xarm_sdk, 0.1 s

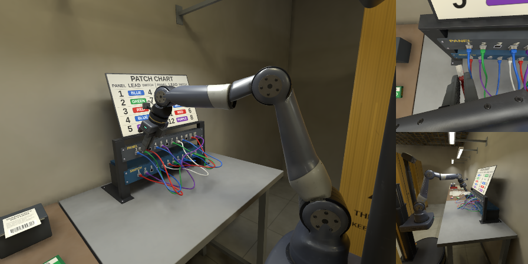R 627 186 1077, 48 17 -86, 31 -95 -1, 10. Base. Camera -25 585 1298, 66 -71 -22, -74 -68 -3
arm.set_servo_cartesian([627.2, 185.6, 1077.0, -179.2, -30.4, 17.8])
arm.set_gripper_position(81)
base.move(0.0, 0.0, 0.0)

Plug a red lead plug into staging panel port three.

arm.set_servo_cartesian([634.7, 137.9, 1072.7, -179.2, -30.3, 7.8])
arm.set_gripper_position(1)
base.move(0.1, 0.0, 0.0)
